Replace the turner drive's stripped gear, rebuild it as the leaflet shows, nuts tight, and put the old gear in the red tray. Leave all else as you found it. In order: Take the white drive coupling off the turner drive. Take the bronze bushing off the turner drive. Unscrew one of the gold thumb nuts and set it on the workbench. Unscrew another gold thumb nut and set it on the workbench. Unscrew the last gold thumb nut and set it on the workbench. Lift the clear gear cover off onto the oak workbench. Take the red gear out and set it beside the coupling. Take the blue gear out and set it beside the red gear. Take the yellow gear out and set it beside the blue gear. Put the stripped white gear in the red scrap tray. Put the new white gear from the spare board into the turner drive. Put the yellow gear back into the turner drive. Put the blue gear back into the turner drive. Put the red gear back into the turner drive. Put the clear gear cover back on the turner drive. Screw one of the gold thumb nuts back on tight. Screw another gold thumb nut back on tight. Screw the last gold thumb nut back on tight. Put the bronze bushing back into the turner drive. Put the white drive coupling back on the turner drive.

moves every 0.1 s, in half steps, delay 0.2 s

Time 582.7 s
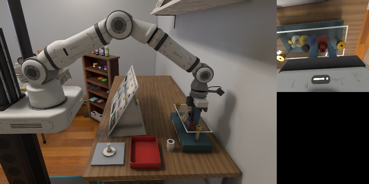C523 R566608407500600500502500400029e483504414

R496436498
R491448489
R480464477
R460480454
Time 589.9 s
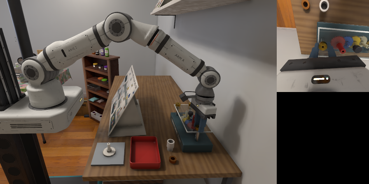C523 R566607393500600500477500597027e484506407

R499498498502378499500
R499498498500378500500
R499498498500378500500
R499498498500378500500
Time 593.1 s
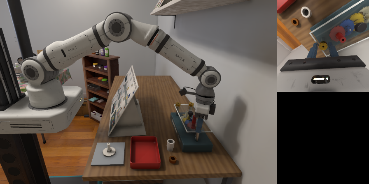C523 R566607393500600500556500583034e484506406

R500500500498622501500
R500500500500622500500
R498498501500622500500
R500498500501622502500
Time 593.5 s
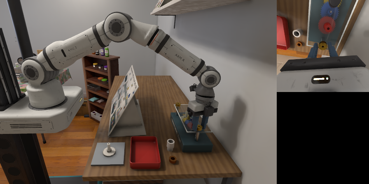C523 R566607393500600500599500510034e483506406

R500500500501622502500
R500500500498622501500
R498498501498622501500
R498498501500622500500
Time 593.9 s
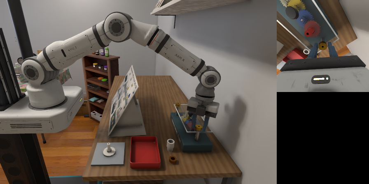C523 R566607393500600500571500429034e484506406

R500500500501622502500
R500500500501622502500
R500500500500622500500
R500500500498622501500
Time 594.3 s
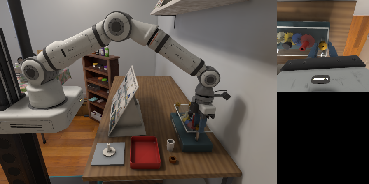C523 R566607393500600500501500400034e483506406

R499498498498622501500
R500500500500622500500
R500500500500622500500
R498500501500622500500
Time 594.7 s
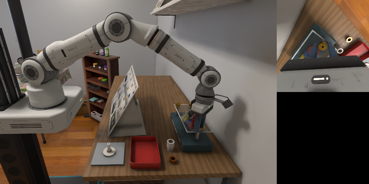C523 R566607393500600500423500436034e484506407

R500500500500622500500
R500498500500622500500
R500498500500622500500
R500500500501622502500
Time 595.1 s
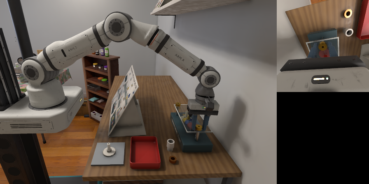C523 R566607393500600500404500529034e484506406

R500500500501622502500
R499500498498616501500
R497498499498574501500
R498498501500528500500
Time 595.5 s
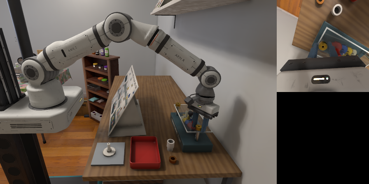C523 R566607393500600501462499592034e484506406

hold
hold
R500500500500498500467
hold
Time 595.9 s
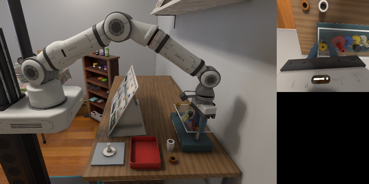C523 R566607393500600500484500599034e484506406

R500500500500496500500
R500500500500488500500
R500500500500450500500
R500500500499410498500
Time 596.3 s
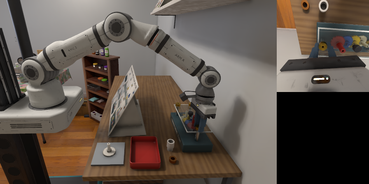C523 R566607393500600500481500598027e484506406

R500498500499386498500
R500498500500380500500
R500498500500378500500
R500498500502378499500
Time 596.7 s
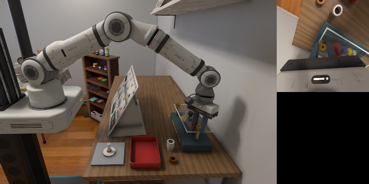C523 R566607393500600500425500567027e484506407

R500498500502378499500
R500498500502378499500
R500498500502378499500
R500498500502378499500
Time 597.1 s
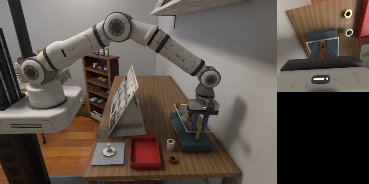C523 R566607393500600500401500485027e484506406

R500498500501378497500
R500498500501378497500
R499498498501378497500
R499498498502378499500
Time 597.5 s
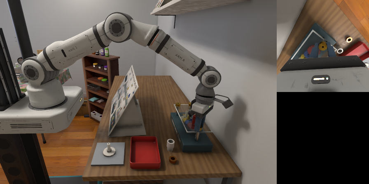C523 R566607393500600500449500414027e484506407

R499498498502378499500
R499498498502378499500
R499498498502378499500
R499498498502378499500
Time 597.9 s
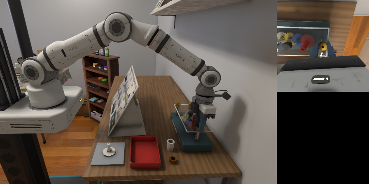C523 R566607393500600500534500406027e484506407

R499498498502378499500
R499498498502378499500
R499498498502376499500
R499498498500376500500
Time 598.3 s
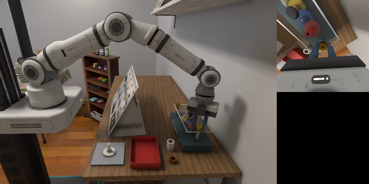C523 R566607393500600500590500457027e484506407

R499498498500378500500
R499498498502378499500
R499498498502378499500
R499498498501386497500
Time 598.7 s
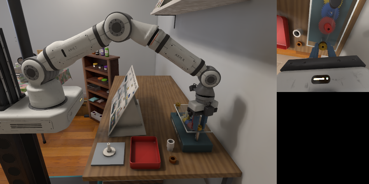C523 R566607393500600500585500553027e484506406

R499498498501426497500
hold
hold
hold
